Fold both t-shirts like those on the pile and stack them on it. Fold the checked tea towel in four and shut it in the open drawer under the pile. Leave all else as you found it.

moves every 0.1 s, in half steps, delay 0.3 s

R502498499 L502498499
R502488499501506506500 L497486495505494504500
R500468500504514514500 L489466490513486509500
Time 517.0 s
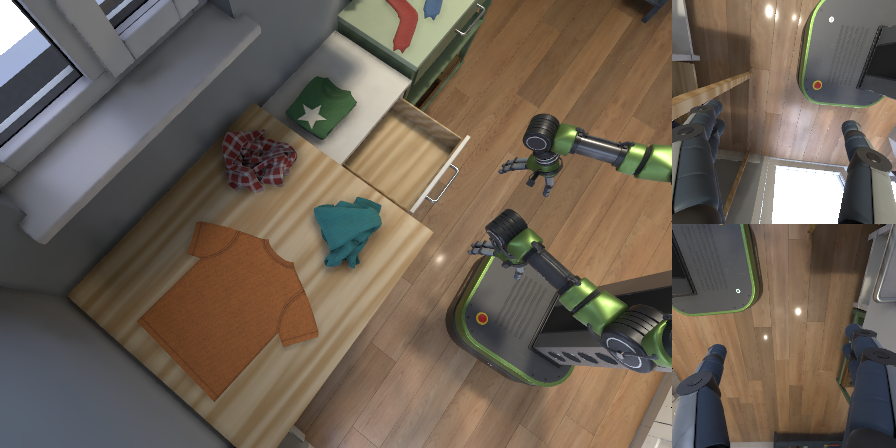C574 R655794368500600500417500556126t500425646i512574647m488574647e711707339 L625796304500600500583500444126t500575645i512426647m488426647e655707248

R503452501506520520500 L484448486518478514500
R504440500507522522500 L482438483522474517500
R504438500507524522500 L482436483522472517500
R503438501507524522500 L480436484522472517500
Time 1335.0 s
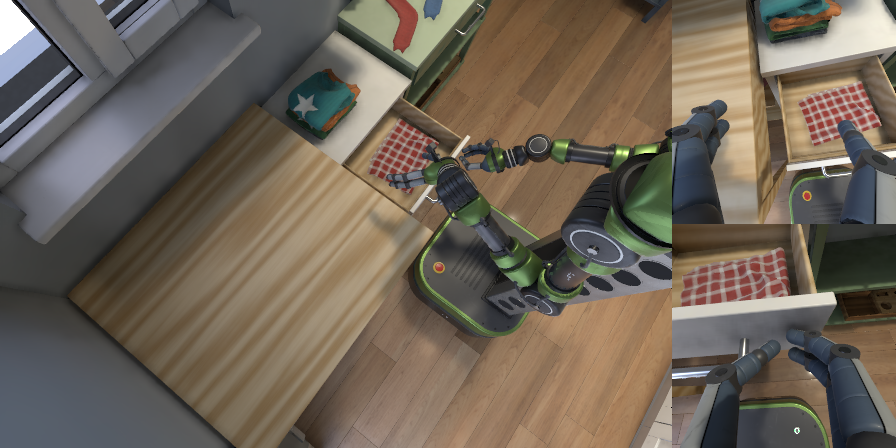C574 R620821402442567546562500579006t500487645i512511646m488511647e731739361 L559764364447574541576519563122t500570645i512431646m488431646e636750278

R483498511
R486500511i500502501
R486500511i500502501
R486500511
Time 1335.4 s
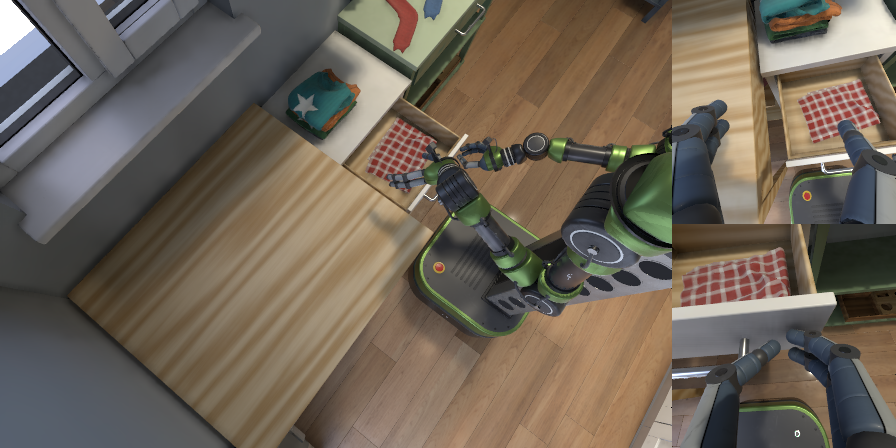C574 R618821403442567546562500579007t500487645i512511646m488511647e729740360 L559764364447574541576519563122t500570645i512431646m488431646e636750278

R486498511i500503501
R486498511
R486498511
R483498511i500504502
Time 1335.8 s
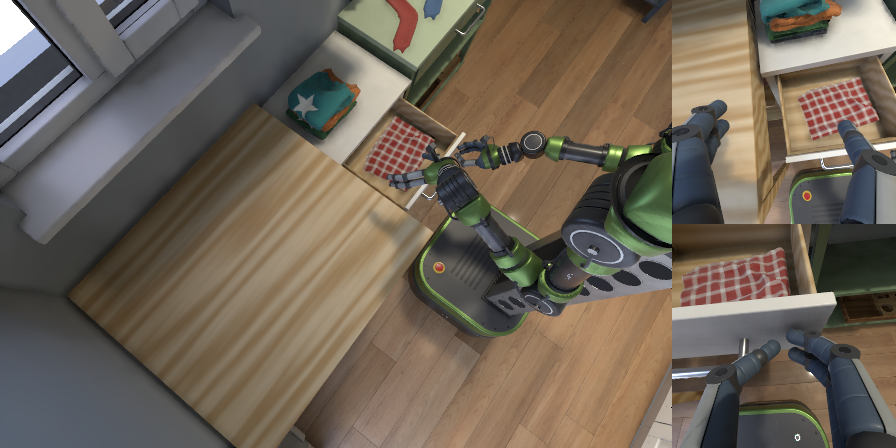C574 R616821405442567546562500579007t500487645i512511646m488511647e727741360 L559764364447574541576519563122t500570645i512431646m488431646e636750278

R484498512
R486498511
R489500509
hold
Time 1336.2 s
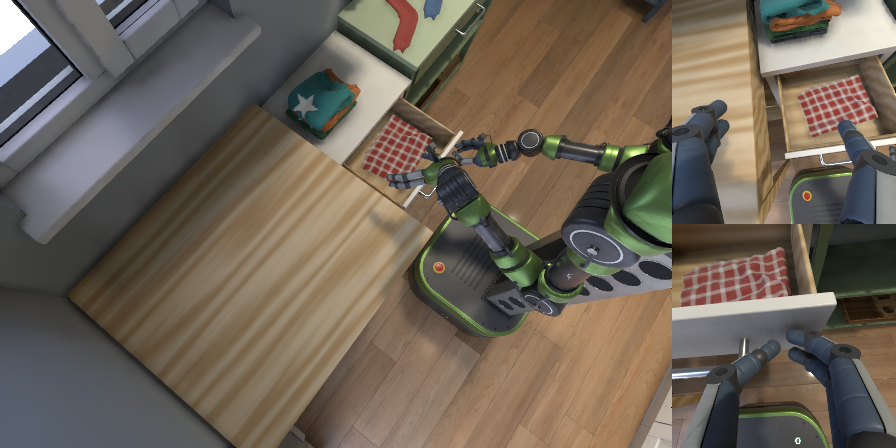C574 R614821406442567546562500579007t500487645i512511646m488511647e725742360 L559764364447574541576519563122t500570645i512431646m488431646e636750278

Ri500504502
hold
Ri500505502
hold
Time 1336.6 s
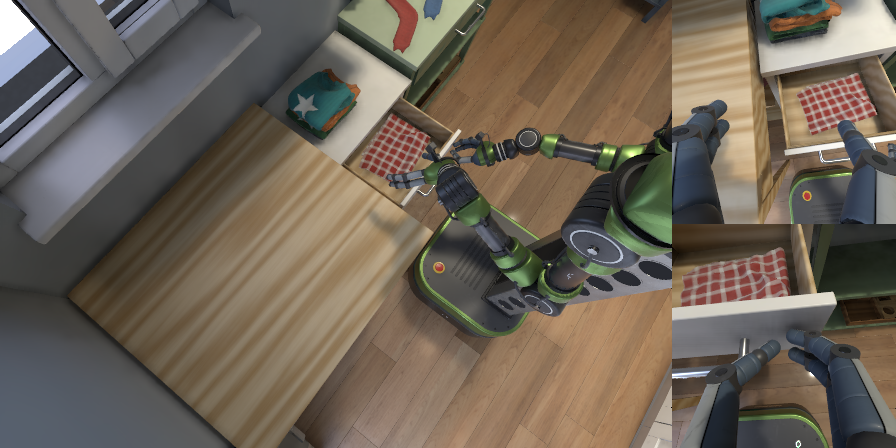C574 R613821407442567546562500579007t500487645i512511646m488511647e723743361 L559764364447574541576519563122t500570645i512431646m488431646e636750278

R493500504
R491500508
R486500511
R482500513i500505502
R479498515
R477498519i500506503
R475498520
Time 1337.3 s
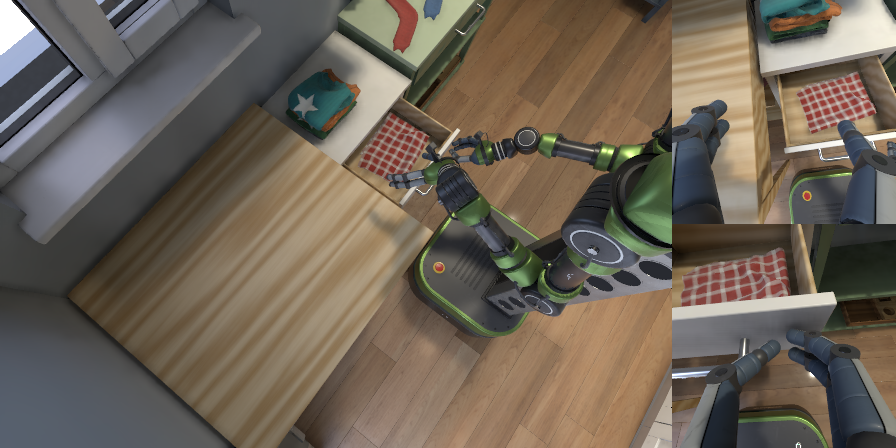C574 R612821408441567546562500579007t500487645i512511646m488511647e722743361 L559764364447574541576519563122t500570645i512431646m488431646e636750278

R472500522
R472500522i500506502
R468500525
R468500525
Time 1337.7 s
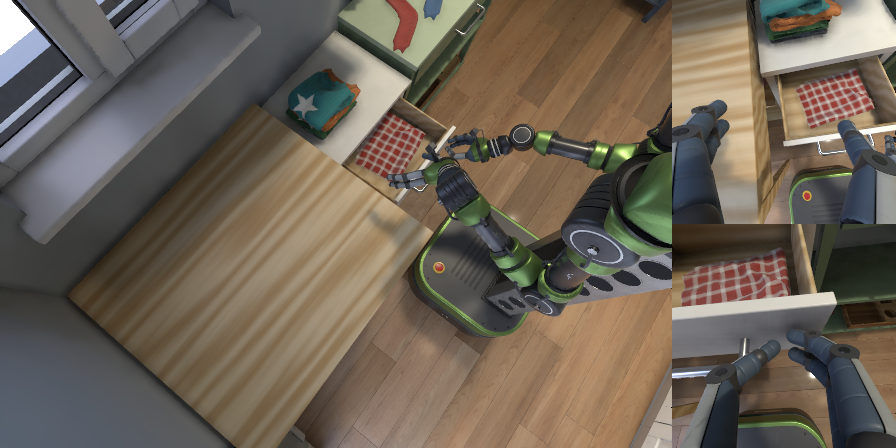C574 R608821411442567546562500579007t500487645i512511647m488511647e719745362 L559764364447574541576518563122t500570645i512431646m488431646e636750278

R465500527
R466500528
R464498529
R464498529
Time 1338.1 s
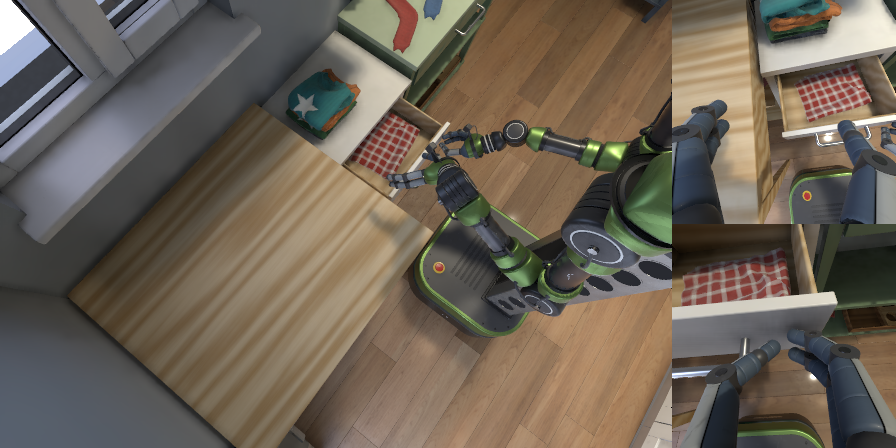C574 R603821415441567546562500579007t500487645i512512647m488511647e715747364 L559764364447574541576519563122t500570645i512431646m488431646e636750278

R463498531
R463498531
R463498531
R463498531
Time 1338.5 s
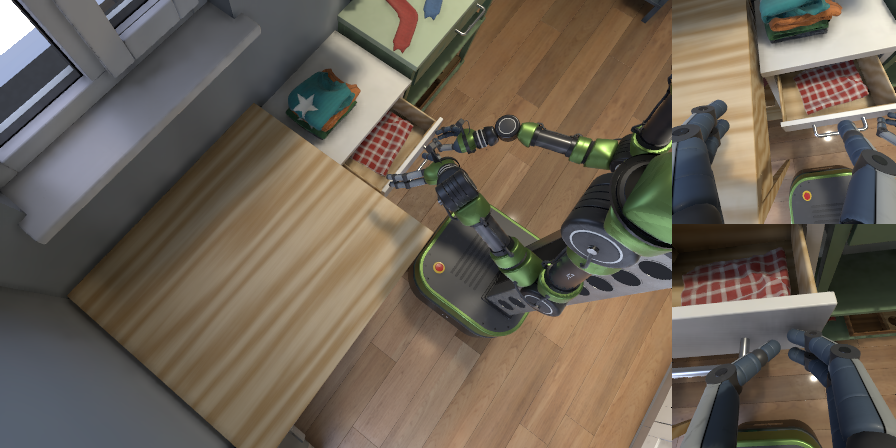C574 R598821419442567546562500579007t500487645i512512647m488511647e709749366 L558764364447574541576518563122t500570645i512431646m488431646e636750278

R461498532
R461498532i500506501
R463498531
R464498529
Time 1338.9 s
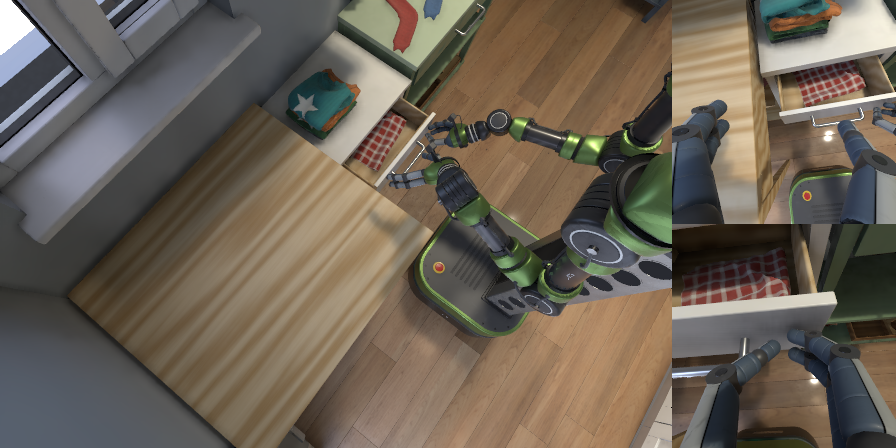C574 R592821424442567546562500579007t500487645i512512647m488511647e703751369 L558764364447574541576518563122t500570645i512431646m488431646e636750278

R463498528
R463498528
R463498528
R468498527i500505503
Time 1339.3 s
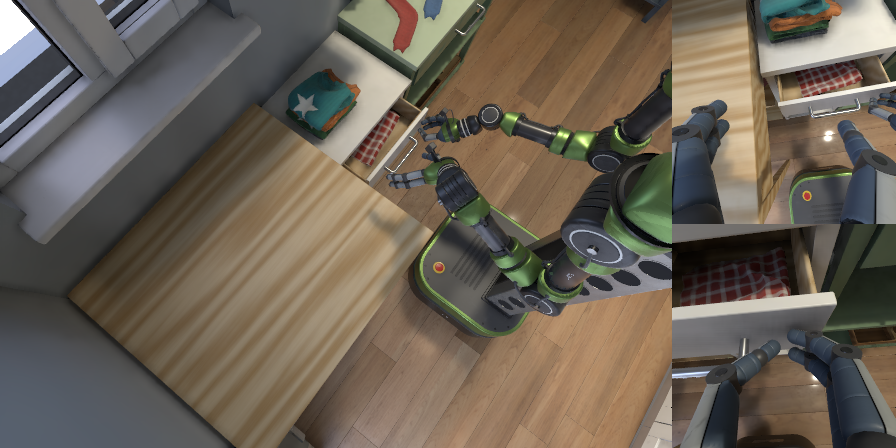C574 R586821429442567546562500579007t500487645i512512646m488511647e697752373 L558764364447574541576518563122t500570645i512431646m488431646e636750278

R469498526
R470498524
R472498522i500505502
R473498521
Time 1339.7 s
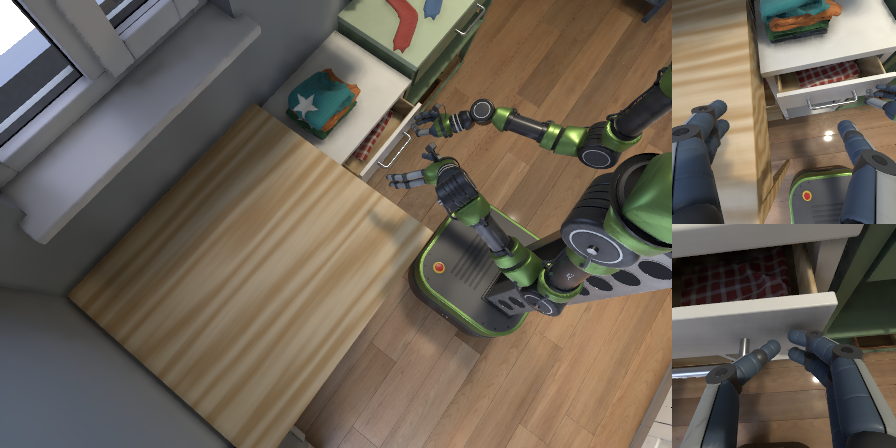C574 R580821433442567546562500579007t500487645i512513646m488511647e691753377 L558764364447574541576518563122t500570645i512431646m488431646e636750278

R475498520i500504502
R477498519
R480498517
R483498515
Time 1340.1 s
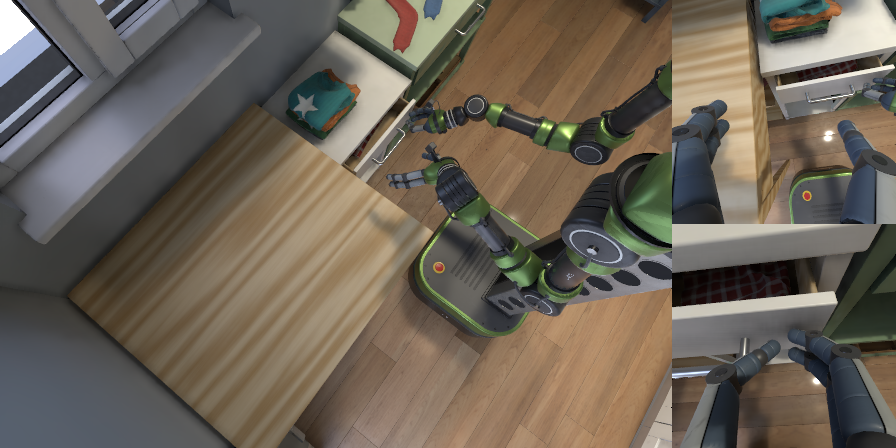C574 R575821437442567546562500579007t500487645i512513647m488511647e686753380 L558764364447574541576518563122t500570645i512431646m488431646e636750278

R487498513
Ri500504501
R494498506
Ri500504501
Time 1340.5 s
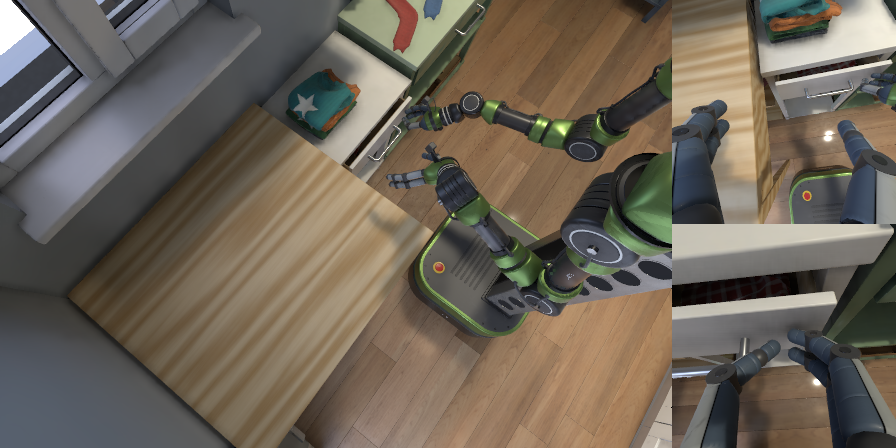C574 R572821439442567546562500579007t500487645i512513647m488511647e683753382 L558764364447574541576518563122t500570645i512431646m488431646e636750278

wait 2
R497498502503500501500
hold
R498498504504500502500
R498498504
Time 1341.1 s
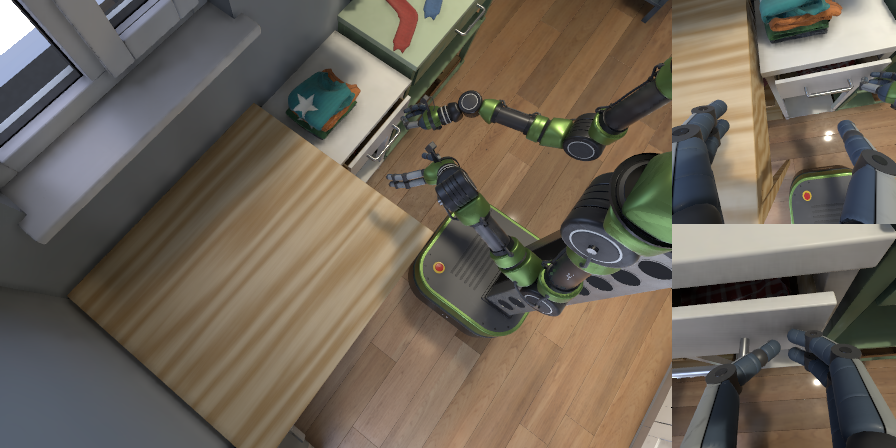C574 R572821440442567546562500579007t500487645i512512647m488511647e682753383 L558764364447574541576518563122t500570645i512431646m488431646e636750278

R496498505502500503500i500503502
R496498505502500503500
R496498505502500503500
R496498505502500503500i500503501
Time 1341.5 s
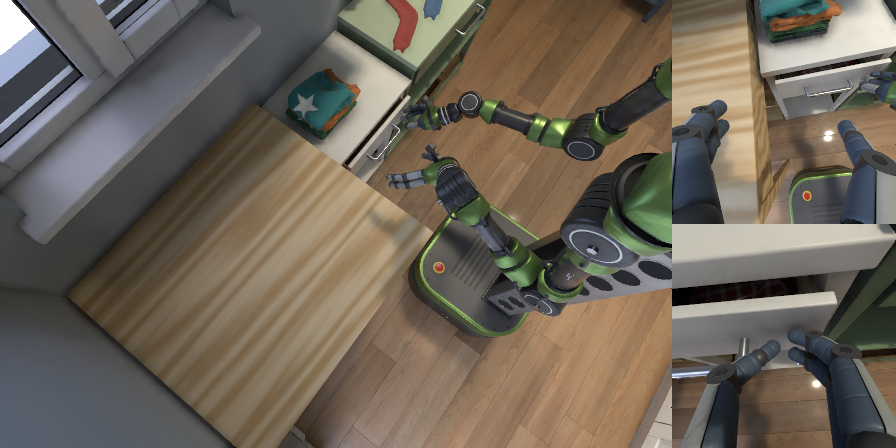C574 R571821440441566547562499579007t500487645i512513647m488511647e682753383 L558764364447574541576518563122t500570645i512431646m488431646e636750278

R495500503502500503500
R495500503502500503500
R495498503502500503500
R496498505504500502500
